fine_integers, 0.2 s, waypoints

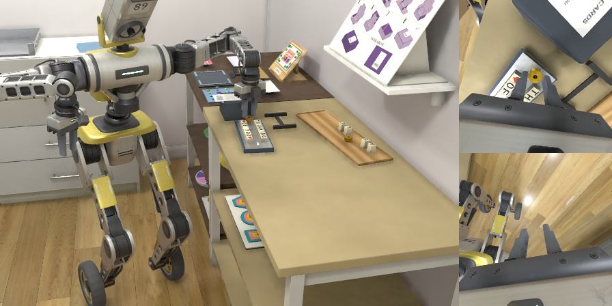R 270 -282 103, -12 -6 -99, 47 -88 0, 30. L 210 410 54, 0 0 -100, -4 100 0, 30. Base. Camera 1723 -636 792, -76 48 -44, 53 85 1
27002,-28231,10275,30116,7591,-2007,2987,21020,41034,5413,682,-31371,-4,2984,0,0,0

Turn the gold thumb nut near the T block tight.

26984,-28270,10297,30116,7589,-2001,2986,21040,40955,5328,13652,-28266,20,2984,-3,-3,-2
